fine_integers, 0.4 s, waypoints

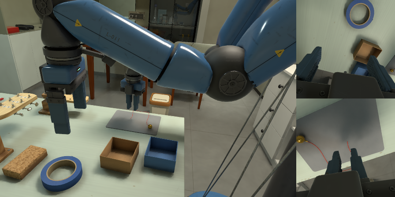R 519 -238 66, 0 0 -100, 94 -34 0, 22. L 622 143 247, 0 0 -100, 0 -100 0, 94. Camera 455 512 483, 0 -90 -45, -100 -2 6
51865,-23792,6561,-25720,-18024,48,2217,62181,14344,24723,-31413,-2,8,9400

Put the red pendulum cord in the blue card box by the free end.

51910,-23767,5580,-24537,-19596,51,2217,62187,14342,24718,-31415,-1,6,9400
